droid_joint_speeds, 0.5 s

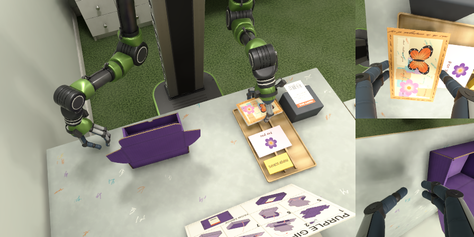R joints 47 3 110 1 -89 -125, 428 -480 71, 38 39 -84, 0 91 42, 28, tips 0 -24 145, 12 21 146, -12 22 147. L joints -13 -4 119 -11 -77 -165, 484 151 75, 0 0 -100, 100 7 0, 98, tips 0 58 145, 12 -57 147, -12 -57 147. Torso joints 602. Base. Camera 902 -245 974, -47 7 -88, 30 95 -8

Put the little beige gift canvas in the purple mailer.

[0.00, 0.00, 0.00, 0.00, 0.00, 0.00, 0.78, 0.000, 0.000, 0.000, 0.000, 0.000, 0.000, 0.000, 0.000, 0.000, -0.65, 0.18, 0.02, -0.36, -0.33, 0.43, 0.35, 0.000, 0.000, 0.000, 0.000, 0.000, 0.000, 0.000, 0.000, 0.000, 0.000, 0.000, 0.000, 0.000]
